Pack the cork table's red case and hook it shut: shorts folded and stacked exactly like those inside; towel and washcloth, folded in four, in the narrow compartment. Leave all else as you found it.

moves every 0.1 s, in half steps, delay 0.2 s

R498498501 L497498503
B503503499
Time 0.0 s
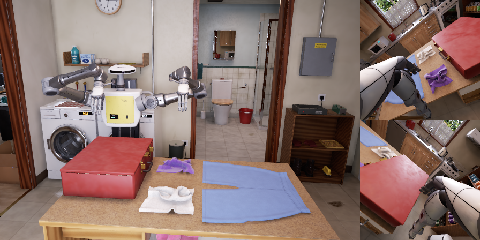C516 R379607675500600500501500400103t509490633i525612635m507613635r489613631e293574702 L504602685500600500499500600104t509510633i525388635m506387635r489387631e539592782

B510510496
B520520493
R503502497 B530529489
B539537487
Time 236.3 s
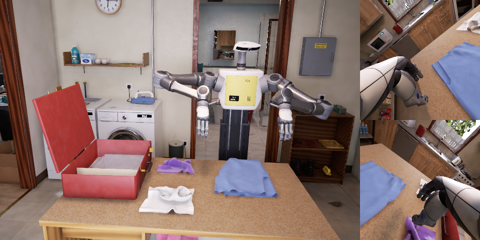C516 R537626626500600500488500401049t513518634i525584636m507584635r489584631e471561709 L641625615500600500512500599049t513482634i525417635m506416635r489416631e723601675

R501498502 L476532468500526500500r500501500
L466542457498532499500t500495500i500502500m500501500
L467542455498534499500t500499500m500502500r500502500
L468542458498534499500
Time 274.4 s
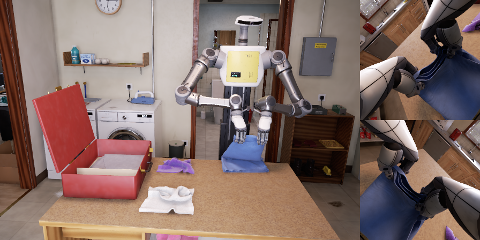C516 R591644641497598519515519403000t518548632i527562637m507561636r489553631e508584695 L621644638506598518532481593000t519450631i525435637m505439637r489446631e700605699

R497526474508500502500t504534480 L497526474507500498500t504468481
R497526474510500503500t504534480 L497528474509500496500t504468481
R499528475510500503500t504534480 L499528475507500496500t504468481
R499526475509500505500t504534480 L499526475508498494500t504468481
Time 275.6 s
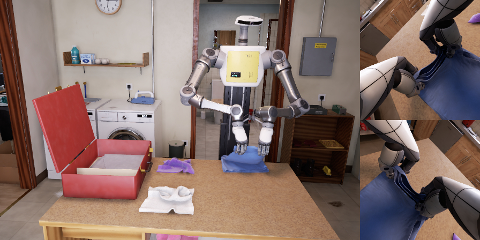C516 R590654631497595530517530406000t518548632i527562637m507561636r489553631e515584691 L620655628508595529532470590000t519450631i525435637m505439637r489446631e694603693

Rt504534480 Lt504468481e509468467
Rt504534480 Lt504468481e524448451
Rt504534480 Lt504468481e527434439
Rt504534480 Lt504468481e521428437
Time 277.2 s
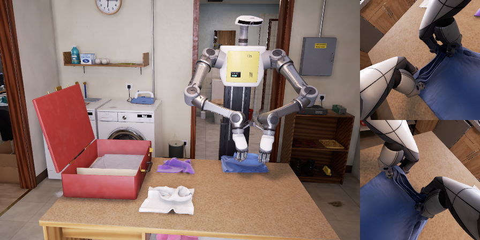C516 R589663623497593538516538409000t518548632i527562637m508561637r489553631e523583686 L620663621509592537533462587000t519450631i525435637m505439637r489446631e694580672

R498526483508504517500t504534480i492472487 L497524482505498483500t504468481
R498524483506502516500t504534480 L496522484505498483500t504468481
R497524487506502516500t504534480 L495522486505498483500t504468481
R499524489507504519500t504534480 L497522489505496483500t504468481e431494485
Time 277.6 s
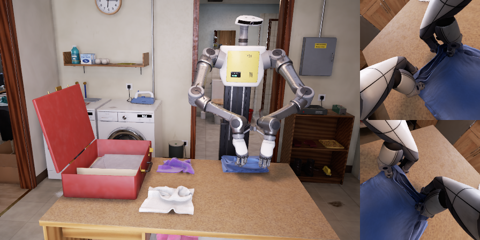C516 R589668619498591542516542411000t518548632i528562637m508561637r489553632e530584684 L619669616510591541532458585000t519450631i525435637m505439637r489446631e687580670

R499524489507504519500t504534479 L497522489505496483500t504468481e430492485
R499522489507502519500t504534479 L497520489503498482500t504468481
R499498502500500500500t504534480 L501498502500500500500t504468481
R500488508t504534480 Lt504468481
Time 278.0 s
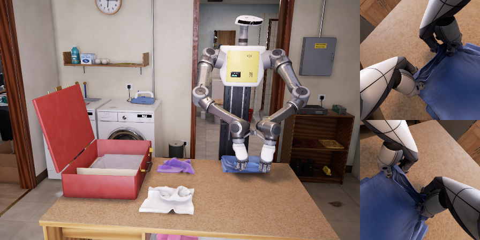C516 R588673616498589546516545412000t518548632i528562637m508561637r489553632e537584683 L619673613510589545532454583000t519450631i525435637m505439637r489446631e680580669

Rt504535480 Lt504468481
Rt504535479 Lt504468481
Rt504535479 Lt504468481
Rt504535479i492471486 Lt504468481
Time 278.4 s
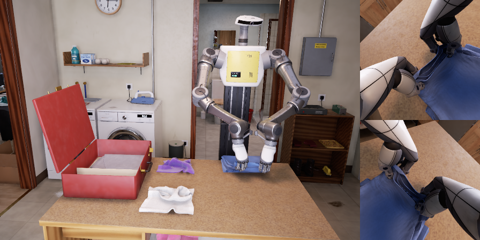C516 R589672616499589545517544412000t518548632i528562637m508561637r489553632e535584683 L619672614509589545533455583000t519450631i525435637m505439636r489446631e683580669

Rt504535479 Lt504468481
Rt504535479 L501498504t504468481
Rt504535480 Lt504468481
Rt504535480 Lt504468481
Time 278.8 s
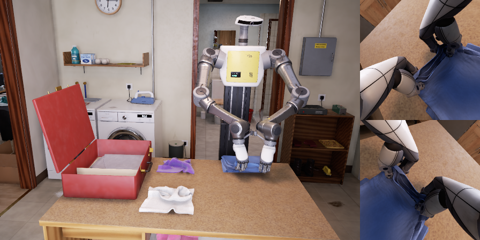C516 R589672616498589545517545412000t518548632i527562637m508561637r489553632e535584683 L619673614510589545532455583000t519450631i525435637m505439636r489446631e682580669

R497502503495498503500t504535480 L501502502494500498500t504468481
R498506501489498503500t504535479r500499500 L502504501488502499500t504468481
R498508501486498505500t504535479m498483491 L502506501484502498500t504468481
R496508501486498506500t504535479 L502506499485502496500t504468481
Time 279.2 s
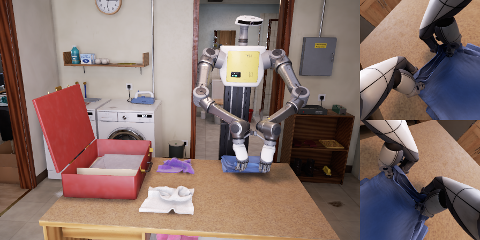C516 R589673616497590543517543411000t518549632i527562637m508561637r489553632e534585684 L619673613510590542532457584000t519450631i525435637m505439637r489446631e683581670

R496508501486498506500t504535479 L502508499485502496500t504468481
R496510501486498506500t504535479 L502508499485502496500t504468481
R496510499490498508500t504535479 L502508499489502495500t504468481
R497510497t504535479 L501510496t504468481
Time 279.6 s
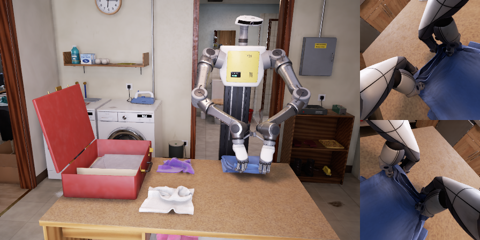C516 R588675615496594534518534408000t518549632i527562637m509561637r489552632e532587687 L619675612511594532534466588000t519450631i525435637m505439637r489446631e686583672

R495512496t504535479 L502510494t504468481
R495512496t504534480 L504510495499498496500t504468481m500515492
Rt503527486i494476489m497486493r500501500 L503506497t502476487i496525490m500512494r500499500
R496502499t500509496i496488495m498493496r500506500 Lt500493497i498514495m501506496r500495500
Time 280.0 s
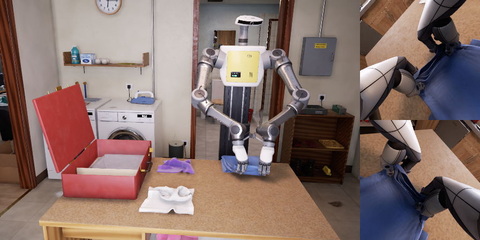C516 R588677614495595531519531407000t518549632i527562637m509562637r489552632e534588687 L619677611511595529535469588000t519450631i525435637m505439637r489446631e684584673

Rt499494502i498497498m499499498r500509500 Lt498508502i500505498m501501498r500493500
Rt498491502i498498498m500499498 Lt498510503i500504498m501500498r500494500
Rt498492502i499497498 Lt498511503i499505498
Rt499495501i499497499m499499499 Lt498508502i499502499m500499499r500497500
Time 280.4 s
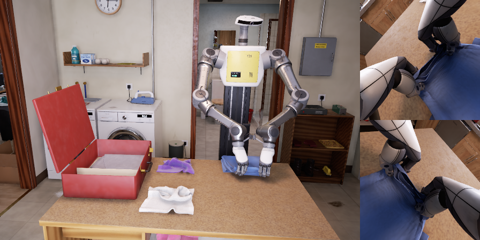C516 R588678613494595531519531407002t518544634i526563636m507562636r489559632e534588687 L619678611511595529534469589001t518455633i526436636m506438636r489441631e683585673

Rt499495500i499500499m499502499r500503499 Lt499507501i499500499m500498500r500497500
Rt499496500i499501500 L499498502t499503500i499499500
R499498502i500502500 Lt500499499
Rt500500499i500503500m501502501r500502500 Li500498500m500498500r500498500
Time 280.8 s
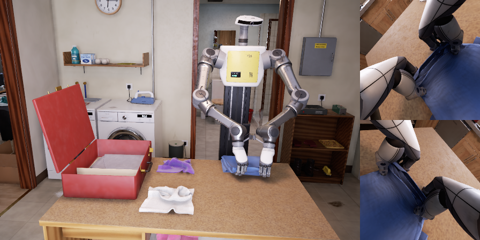C516 R588678613493595531518531407008t516537635i524561635m506562635r489562632e534588687 L619678610512595529534469589011t516465635i525438635m506437635r489437631e683585673

Ri501503500m501503501r500503500 L498496501t500500499i501497500m500497500r500497500
Lt500501500r500498500
R500498500t500497500i500504500m500504500r500504500 L500496500t499503500i500496500m500496500r500496500
Ri500503500 Li500497500r500497500
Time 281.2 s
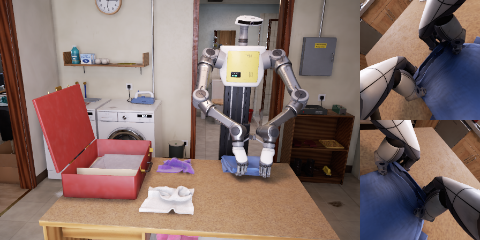C516 R587678613493595531518531407014t516535634i525566635m507565635r489566631e534588687 L619678610512595529534469589014t516465634i525435635m506435635r489434631e683585673

hold
Rt500498500i500501500m500502500r500502500 L499498502t500502500i500498500m500499500r500499500
R499498502t500497500i500502500m500503500r500503500 Lt500503500i500497500m500498500r500497500
Rt500498500m500502500r500502500 L499498502t500502500i500498500r500498500
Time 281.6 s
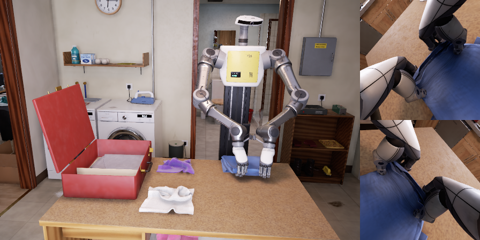C516 R587678613493595531518531407020t516532634i525569635m507569635r489570631e535588686 L619678610512595529534469589020t516467634i525431635m506431635r489431631e683584672

R500496500t499496500i500504500m500504500r500503500 L500498500t499504500i500496500m500496500r500496500
hold
Rr500502500
R498498501i500501500r500502500 L499498502m500498500r500499500
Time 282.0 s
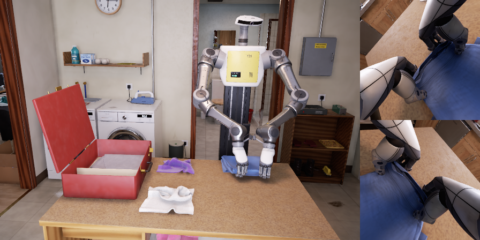C516 R587678612493595531518531407028t515528634i525573635m507573635r489573631e535588686 L619678609512595529534469589028t515472634i525427635m507427635r489426631e683584672

R497498495 L500496494t500501500r500499500
R495496486500502500500t500499500i500501500m500501500 L502496486501498498500t500502500i500499500r500498500
R495496480500504500500i500501500r500501500 L501496480r500499500
R493496479t500498500i500502500m500502500r500501500 L502496478498496499500i500499500m500499500r500499500
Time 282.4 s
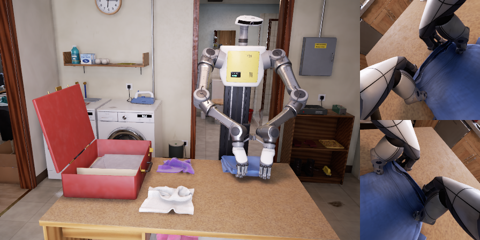C516 R587678611493595531518531407030t515527634i525574635m507574635r489575631e536587686 L620678608512595529534468589031t515473634i525426635m507425635r489425631e681584672

R493496479499502502500i500501500 L501494480t500501500
R493494479499502502500t500498500i500501500r500501500 L503496480t500501500i500499500m500498500r500499500
R495496482498504499500r500501500 L501496480500498500500t500501500r500499500
R494494484t500498500i500502500m500502500r500502500 L501494480500496500500t500502500i500498500r500498500
